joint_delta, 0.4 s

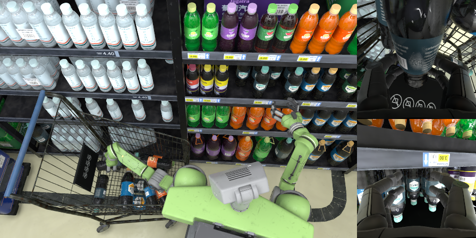R joints 8 -17 79 85 64 -93 -82, 605 -120 1105, 85 47 -25, -48 87 0, 60, tips 18 -38 146, 18 38 146, -18 37 147, -18 -37 146. L joints 71 21 19 56 15 -90 -10, 225 770 639, -8 38 -92, -84 -52 -14, 53, tips 18 34 146, 18 -35 146, -18 -37 146, -18 36 146. Torso joints 556. Base. Camera -250 86 2432, 43 17 -88, 27 -96 -5

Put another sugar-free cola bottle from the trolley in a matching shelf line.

R500500500500500500500499t500500500i500500500m500501500r500500500 L493451601567577335556485t500465487i500550477m500551478r500449477 B500500500
